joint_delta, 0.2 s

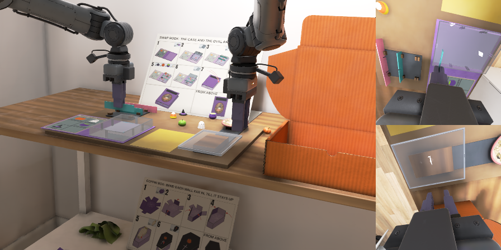R joints -34 25 -8 110 -40 -66 -32, 183 -261 87, 0 0 -100, 100 0 0, 28. L joints -10 23 -33 99 -47 -72 -7, 246 144 78, 0 0 -100, -100 0 0, 1. Torso joints 757. Base. Camera -810 -559 376, 88 39 -28, 42 -91 3

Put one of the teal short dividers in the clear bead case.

R500500500500501500500500 L488533396539592492519499 B500500500
